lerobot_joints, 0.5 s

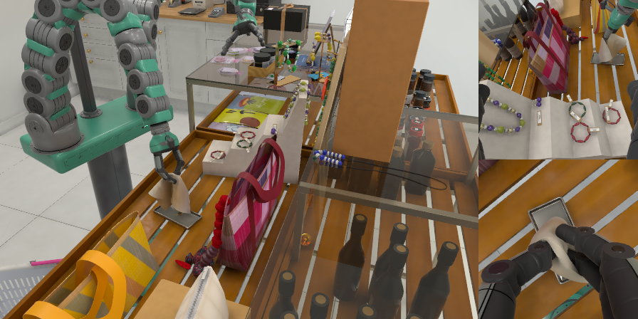R joints -19 6 -12 34 24 3 116, 546 -120 153, 41 -15 -90, -33 -94 0, 0, tips 0 -4 146, 12 6 148, -12 5 146. L joints 28 2 26 25 11 25 -28, 499 312 467, 47 -76 -45, -88 -33 -35, 126, tips 0 75 145, 12 -74 147, -12 -74 147. Camera 1310 -810 850, -50 69 -53, 80 59 0
{"right_j1.pos": -18.8, "right_j2.pos": 6.1, "right_j3.pos": -11.9, "right_j4.pos": 33.9, "right_j5.pos": 24.5, "right_j6.pos": 2.5, "right_j7.pos": 115.6, "right_grip.pos": 0, "right_thumb_x.pos": 0.0, "right_thumb_y.pos": -3.8, "right_thumb_z.pos": 145.9, "right_index_x.pos": 11.5, "right_index_y.pos": 5.8, "right_index_z.pos": 148.2, "right_middle_x.pos": -11.5, "right_middle_y.pos": 5.2, "right_middle_z.pos": 146.4, "left_j1.pos": 27.5, "left_j2.pos": 1.8, "left_j3.pos": 26.5, "left_j4.pos": 24.7, "left_j5.pos": 10.8, "left_j6.pos": 25.1, "left_j7.pos": -27.6, "left_grip.pos": 100, "left_thumb_x.pos": 0.0, "left_thumb_y.pos": 75.2, "left_thumb_z.pos": 145.4, "left_index_x.pos": 11.5, "left_index_y.pos": -74.1, "left_index_z.pos": 146.5, "left_middle_x.pos": -11.5, "left_middle_y.pos": -74.1, "left_middle_z.pos": 146.5}

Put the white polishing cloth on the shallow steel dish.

{"right_j1.pos": -18.6, "right_j2.pos": 8.9, "right_j3.pos": -10.7, "right_j4.pos": 34.1, "right_j5.pos": 25.5, "right_j6.pos": -0.6, "right_j7.pos": 115.1, "right_grip.pos": 0, "right_thumb_x.pos": 0.0, "right_thumb_y.pos": 13.2, "right_thumb_z.pos": 136.9, "right_index_x.pos": 11.5, "right_index_y.pos": -10.2, "right_index_z.pos": 140.2, "right_middle_x.pos": -11.5, "right_middle_y.pos": -6.8, "right_middle_z.pos": 140.4, "left_j1.pos": 27.5, "left_j2.pos": 1.8, "left_j3.pos": 26.5, "left_j4.pos": 24.7, "left_j5.pos": 10.8, "left_j6.pos": 25.1, "left_j7.pos": -27.6, "left_grip.pos": 100, "left_thumb_x.pos": 0.0, "left_thumb_y.pos": 75.2, "left_thumb_z.pos": 145.4, "left_index_x.pos": 11.5, "left_index_y.pos": -74.1, "left_index_z.pos": 146.5, "left_middle_x.pos": -11.5, "left_middle_y.pos": -74.1, "left_middle_z.pos": 146.5}
